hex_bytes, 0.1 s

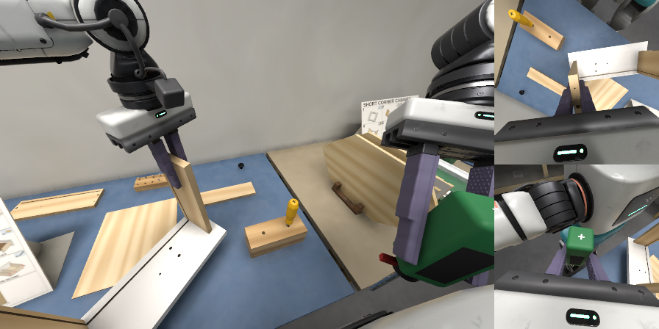R 202 190 72, -27 70 -66, -93 0 38, 42. L -146 251 256, 2 100 3, -54 4 -84, 15. Base. Camera 566, 0 64 77, 100 0 0

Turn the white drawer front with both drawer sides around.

800800800800800800C087A77A37C57FB814746FFC800800800
